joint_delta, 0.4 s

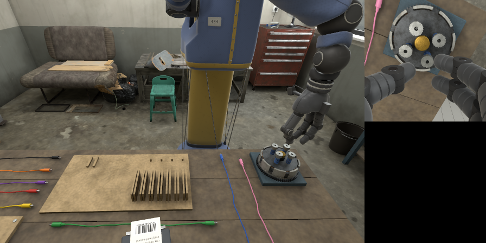R joints 111 -1 -119 92 -59 19 71, 726 188 178, 0 1 -100, -38 93 1, 22, tips 0 -24 176, 15 20 177, -15 20 177. Torso joints 732. Base. Camera 1228 -190 579, -82 -1 -57, -2 100 1

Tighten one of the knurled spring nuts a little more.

R518481458498551516294499t500501500i500502500m500502500 B500500500
